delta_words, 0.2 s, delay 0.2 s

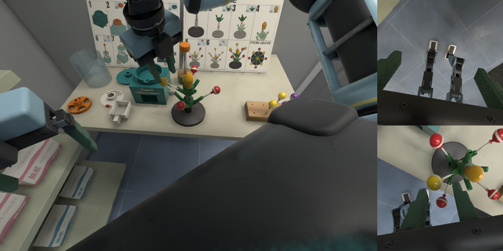R -63 235 333, 9 98 19, 75 -19 63, 37. L -225 234 88, 0 100 0, 84 0 54, 110. Base. Camera 455, 0 82 57, 100 0 0

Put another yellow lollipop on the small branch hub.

R right 87 up 10 near 12 tipnear 5 ccw 6 tipleft 3 open 3 L right 1 B500500500
